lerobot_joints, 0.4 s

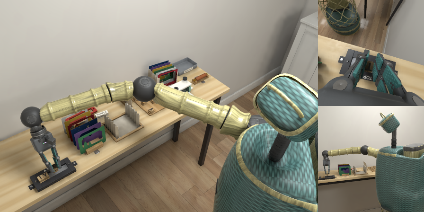R joints 98 12 74 51 134 93 -106, 889 41 76, -41 31 -86, 60 80 0, 21. Torso joints 506. Base. Camera 327 723 1179, 13 -72 -68, -97 -23 6
{"j1.pos": 97.9, "j2.pos": 11.8, "j3.pos": 74.5, "j4.pos": 51.2, "j5.pos": 134.4, "j6.pos": 92.9, "j7.pos": -106.3, "grip.pos": 19, "t1.pos": 505.8, "forward.pos": 0.0, "left.pos": 0.0, "turn_left.pos": 0.0}

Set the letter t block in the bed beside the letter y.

{"j1.pos": 97.4, "j2.pos": 11.7, "j3.pos": 74.5, "j4.pos": 51.0, "j5.pos": 134.0, "j6.pos": 92.4, "j7.pos": -107.2, "grip.pos": 14, "t1.pos": 505.8, "forward.pos": 0.0, "left.pos": 0.0, "turn_left.pos": 0.0}
